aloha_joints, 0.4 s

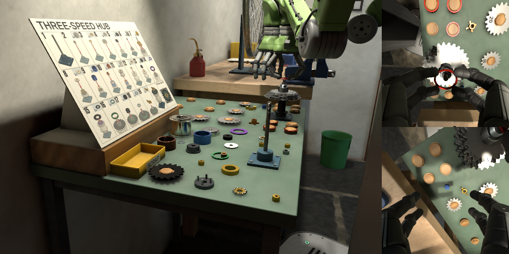R joints -19 -37 64 83 124 144 58, 370 -95 936, 0 1 -100, 9 100 1, 90, tips 19 -53 147, 18 53 147, -18 54 147, -18 -53 147. L joints -48 -36 49 104 110 160 0, 255 0 940, 0 1 -100, 93 38 0, 22, tips 19 20 130, 18 -18 130, -18 -18 131, -18 19 131. Torso joints 793. Base. Camera -244 1046 1111, 64 -71 -30, -74 -67 1
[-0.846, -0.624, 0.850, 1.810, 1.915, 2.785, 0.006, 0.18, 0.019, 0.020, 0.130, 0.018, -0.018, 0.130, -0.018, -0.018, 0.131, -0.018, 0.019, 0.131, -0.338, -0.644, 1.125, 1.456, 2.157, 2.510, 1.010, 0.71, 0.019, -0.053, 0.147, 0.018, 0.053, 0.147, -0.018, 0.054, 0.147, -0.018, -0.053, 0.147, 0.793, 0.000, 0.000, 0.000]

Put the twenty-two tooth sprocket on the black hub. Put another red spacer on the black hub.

[-0.848, -0.567, 0.745, 1.843, 1.973, 2.723, 0.064, 0.06, 0.019, 0.018, 0.129, 0.018, -0.012, 0.128, -0.018, -0.013, 0.128, -0.018, 0.013, 0.128, -0.344, -0.642, 1.129, 1.448, 2.146, 2.511, 1.005, 0.71, 0.019, -0.052, 0.147, 0.018, 0.053, 0.147, -0.018, 0.054, 0.147, -0.018, -0.052, 0.147, 0.793, 0.000, 0.000, 0.000]
